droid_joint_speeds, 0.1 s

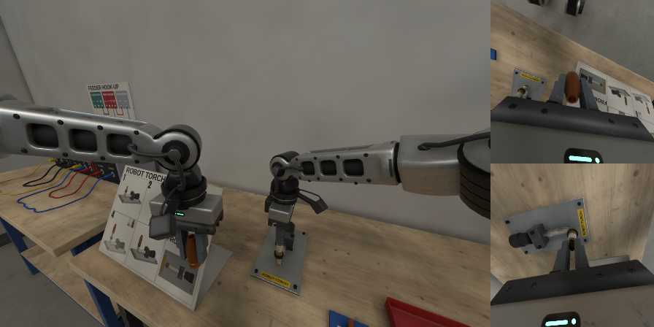R joints 111 1 -121 67 -57 73 156, 509 4 133, 1 0 -100, -98 20 -1, 10. L joints 133 45 -118 122 -63 80 -113, 349 169 208, 0 0 -100, 0 100 0, 25. Torso joints 423. Base. Camera 131 20 478, 92 20 -34, 21 -98 0

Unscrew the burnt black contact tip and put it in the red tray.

[-0.14, 0.09, 0.26, 0.03, -0.28, 0.13, -1.94, 1.00, 0.00, 0.00, 0.00, 0.01, 0.00, 0.00, 0.00, 1.00, 0.000, 0.000, 0.000, 0.00]
